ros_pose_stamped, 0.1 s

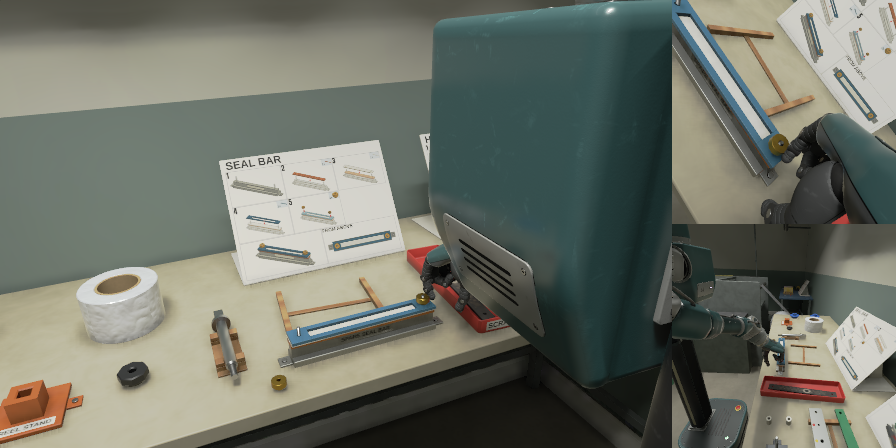R 439 -109 67, 1 0 -100, 88 47 1, 28, tips 15 17 124, 14 76 125, 6 43 74, -10 41 66, -21 39 60. Camera -215 289 526, 89 -27 -37, -31 -95 -5
pose: {position: {x: 0.4390, y: -0.1089, z: 0.0669}, orientation: {x: 0.513, y: 0.858, z: 0.003, w: 0.003}}
gripper: {position: 0.0276}
thumb: {thumb_x: 0.0149, thumb_y: 0.0171, thumb_z: 0.1242}
index: {index_x: 0.0135, index_y: 0.0759, index_z: 0.1250}
middle: {middle_x: 0.0060, middle_y: 0.0433, middle_z: 0.0740}
ring: {ring_x: -0.0097, ring_y: 0.0405, ring_z: 0.0662}
little: {little_x: -0.0211, little_y: 0.0388, little_z: 0.0598}

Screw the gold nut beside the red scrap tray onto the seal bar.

pose: {position: {x: 0.4333, y: -0.0890, z: 0.0664}, orientation: {x: 0.500, y: 0.866, z: 0.006, w: -0.006}}
gripper: {position: 0.0250}
thumb: {thumb_x: 0.0150, thumb_y: 0.0180, thumb_z: 0.1241}
index: {index_x: 0.0162, index_y: 0.0700, index_z: 0.1240}
middle: {middle_x: 0.0057, middle_y: 0.0440, middle_z: 0.0739}
ring: {ring_x: -0.0097, ring_y: 0.0406, ring_z: 0.0658}
little: {little_x: -0.0213, little_y: 0.0393, little_z: 0.0594}
